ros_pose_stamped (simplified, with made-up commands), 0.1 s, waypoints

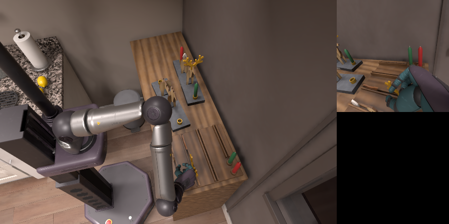R 461 -152 158, -4 74 -67, 100 8 2, 0, tips 16 35 123, 17 56 124, 6 43 70, -10 40 63, -21 39 57. Base. Camera 364 -481 1142, 8 54 -84, 98 -21 -4
pose: {position: {x: 0.4607, y: -0.1524, z: 0.1577}, orientation: {x: -0.619, y: -0.673, z: -0.282, w: 0.291}}
gripper: {position: 0.0000}
thumb: {thumb_x: 0.0158, thumb_y: 0.0350, thumb_z: 0.1227}
index: {index_x: 0.0167, index_y: 0.0564, index_z: 0.1236}
middle: {middle_x: 0.0064, middle_y: 0.0434, middle_z: 0.0704}
ring: {ring_x: -0.0097, ring_y: 0.0399, ring_z: 0.0627}
little: {little_x: -0.0208, little_y: 0.0389, little_z: 0.0565}
base: {forward: 0.0000, left: 0.0000, turn_left: 0.000}

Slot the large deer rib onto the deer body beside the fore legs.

pose: {position: {x: 0.4491, y: -0.2038, z: 0.1206}, orientation: {x: -0.631, y: -0.667, z: -0.275, w: 0.285}}
gripper: {position: 0.0018}
thumb: {thumb_x: 0.0157, thumb_y: 0.0334, thumb_z: 0.1233}
index: {index_x: 0.0151, index_y: 0.0595, index_z: 0.1243}
middle: {middle_x: 0.0063, middle_y: 0.0432, middle_z: 0.0730}
ring: {ring_x: -0.0099, ring_y: 0.0404, ring_z: 0.0650}
little: {little_x: -0.0214, little_y: 0.0388, little_z: 0.0589}
base: {forward: -0.0002, left: 0.0010, turn_left: 0.000}
